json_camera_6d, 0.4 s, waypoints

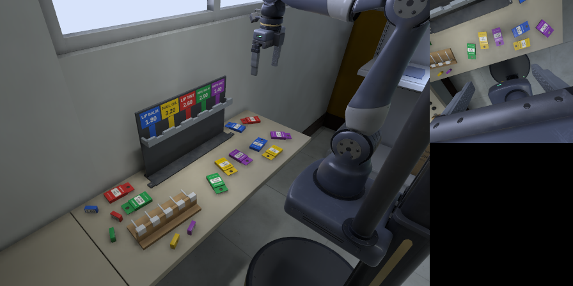R 166 -253 867, -2 80 59, 68 -42 60, 110. Base. Camera 737, 2 -80 -59
{"arm": {"position": [0.166, -0.253, 0.867], "rotation": [-0.734, -0.416, 0.538, 0.679, -0.424, 0.599], "gripper": 0.110}, "base": [0.000, 0.000, 0.000]}

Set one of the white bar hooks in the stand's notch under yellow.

{"arm": {"position": [0.148, -0.234, 0.864], "rotation": [-0.745, -0.379, 0.550, 0.668, -0.426, 0.610], "gripper": 0.070}, "base": [0.000, 0.000, 0.000]}
